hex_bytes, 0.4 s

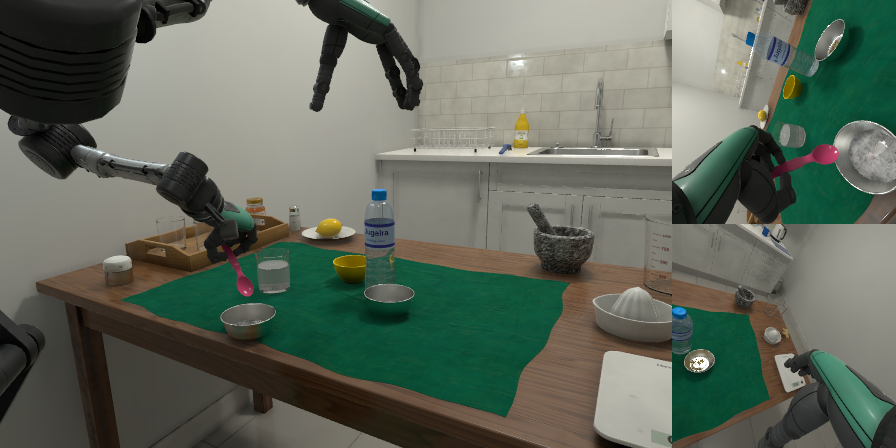R 34 -19 612, 0 100 0, 98 0 22, 96, tips 15 -12 123, 21 106 124, 4 106 125, -13 107 122, -28 104 102. L -208 248 821, -31 86 40, -69 8 -72, 4, tips 17 -33 106, 18 -60 108, 7 -44 71, -10 -41 63, -21 -40 57. Camera 371, -1 23 97, 100 3 0

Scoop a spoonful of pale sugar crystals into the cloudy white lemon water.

80080080080080080000080080080080080080080080080080080080080080080084C82C8507EE82480CFAB800800800800800800800800800800800800800800800
